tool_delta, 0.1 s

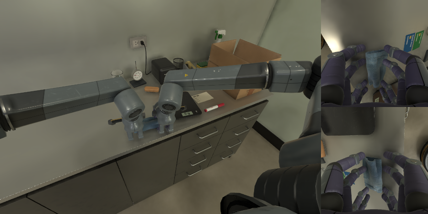R 5 563 508, -11 91 41, 24 42 -87, 47, tips 22 -33 175, 22 33 176, -22 34 176, -22 -34 176. L -130 563 470, -12 91 40, -24 -42 87, 47, tips 22 33 176, 22 -33 176, -22 -34 176, -22 34 176. Camera 594, 0 67 74, 100 0 0

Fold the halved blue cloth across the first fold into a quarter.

R499503495497500500501t500500500i500500500m500501500r500499500 L500497494503499500501t500500500i500500500m500500500r500500500
